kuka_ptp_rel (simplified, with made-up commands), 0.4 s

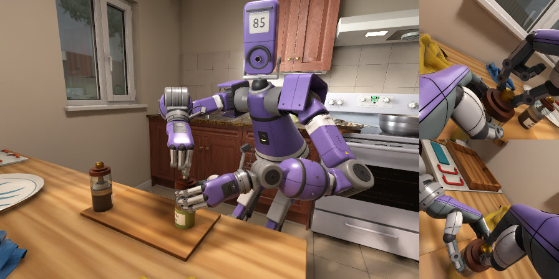R joints 106 6 -66 72 70 -68 -2, 584 134 164, 1 2 -100, 47 88 2, 6, tips 15 32 125, 15 62 125, 7 44 70, -10 42 62. L joints 44 43 -23 110 40 -27 84, 583 138 114, 37 -86 -34, -92 -40 0, 51, tips 15 -12 124, 21 -77 125, 4 -79 125, -12 -77 122. Torso joints 372. Base. Camera 871 561 368, -64 -74 -21, -76 65 3

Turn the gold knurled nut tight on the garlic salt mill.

R: GRIP(13.8)
R: SET_thumb({thumb_x -7.0, thumb_y -23.2, thumb_z 5.6})
R: SET_index({index_x 0.1, index_y 21.9, index_z 6.1})
L: GRIP(36.1)
